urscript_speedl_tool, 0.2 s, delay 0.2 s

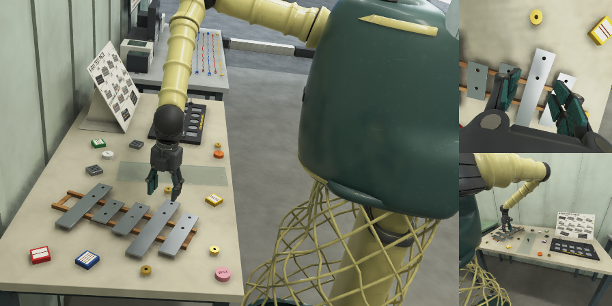R -100 732 1055, 0 100 0, 96 0 -28, 63. Base. Camera 835, 6 48 87, 99 -13 0

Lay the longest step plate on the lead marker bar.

speedl(in_tool([-0.014, 0.006, 0.029, 0.00, 0.00, 0.00]), a=5)
rq_move(112)
set_base([0.000, 0.000, 0.00])
